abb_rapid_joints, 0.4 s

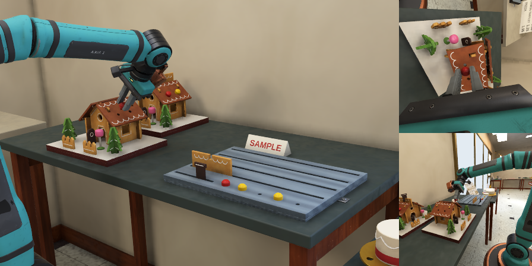R joints -8 -14 114 39 87 -12, 470 197 148, -17 62 -77, -20 74 64, 21. Camera -232 -1210 474, 55 79 -27, 81 -58 -4
MoveAbsJ [-7.5,-14.0,113.9,39.5,87.0,-12.0], vmax, fine, tool0;
g_MoveTo 20.5;

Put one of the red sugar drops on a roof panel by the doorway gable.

MoveAbsJ [-8.4,-13.9,115.0,39.9,85.5,-11.9], vmax, fine, tool0;
g_MoveTo 19.7;
